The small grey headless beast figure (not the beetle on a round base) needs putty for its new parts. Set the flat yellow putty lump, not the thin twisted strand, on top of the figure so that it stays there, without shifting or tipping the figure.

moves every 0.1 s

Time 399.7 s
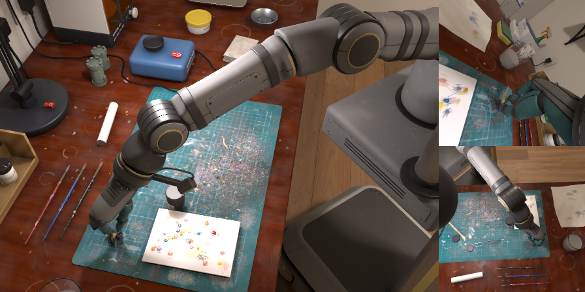C550 R454664344483598513428497431000t521532605i518546606m506536562e549603389

hold
hold
hold
Rt500502499
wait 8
R501500501498500502500
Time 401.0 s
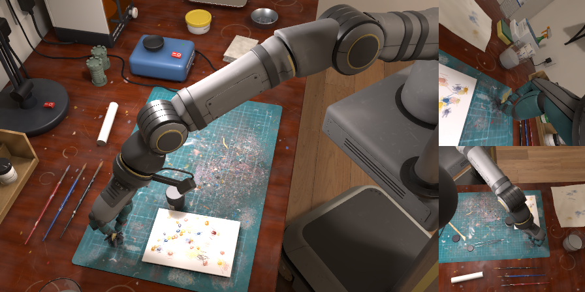C550 R454665344483598513428497431000t521534604i518546606m506536562e549603389

R501500501496499503500
R502500502495499505500
R502500502495498505500
R501499502495498505500
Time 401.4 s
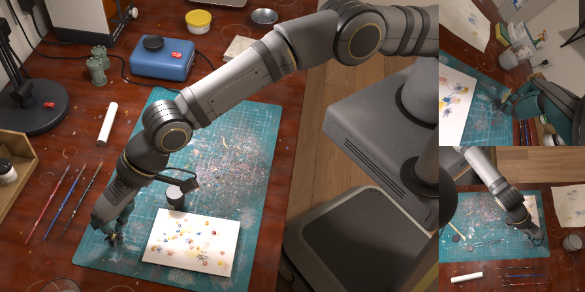C550 R454665344479597509429491430000t521534604i518546606m506536562e550600392

R502500502495498505500
R501499502
hold
hold
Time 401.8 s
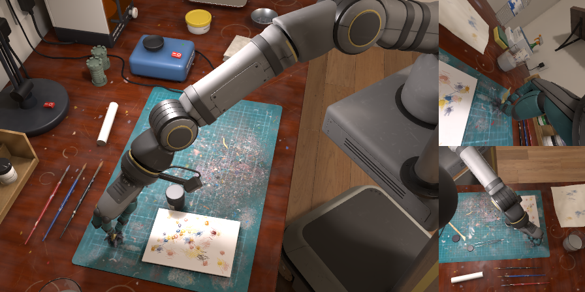C550 R454665344475597504431485429000t521534604i518546606m506536562e550598394

hold
hold
R501500501498500502500
R501500502497499504500
R501500502496499505500
